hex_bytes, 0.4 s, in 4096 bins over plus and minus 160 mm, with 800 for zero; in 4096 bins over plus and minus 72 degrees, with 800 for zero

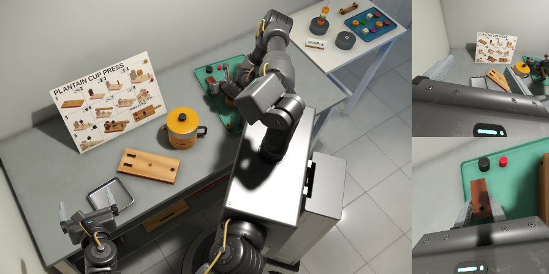R 113 1381 1153, -29 71 64, 91 0 40, 38. L -276 968 397, -39 34 86, 92 5 39, 110. Base. Camera 1435, 4 85 53, 100 -5 0

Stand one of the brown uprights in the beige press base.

8C37B17A2800800800BD1800800800800800800000800800800
